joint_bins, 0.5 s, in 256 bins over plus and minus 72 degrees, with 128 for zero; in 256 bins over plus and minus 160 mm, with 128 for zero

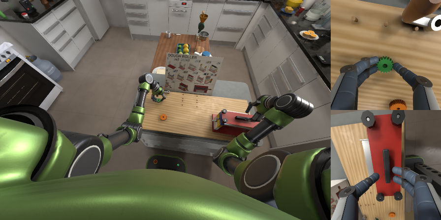R joints 37 12 132 23 -107 159, 433 -432 1119, 0 0 -100, -100 3 0, 29, tips 0 -23 145, 12 22 146, -12 23 146. L joints -2 20 83 40 -97 102, 591 130 927, -1 0 -100, 4 -100 0, 31, tips 0 24 146, 12 -24 147, -12 -25 147. Torso joints 709. Base. Head 8 62. Camera 98 8 1696, 46 6 -88, 13 -99 0

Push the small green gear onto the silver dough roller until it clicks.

128 128 128 128 128 128 64 128 127 129 128 129 129 128 129 129 128 128 128 128 128 128 22 128 117 123 128 136 125 128 136 126 128 128 128 128 128 128
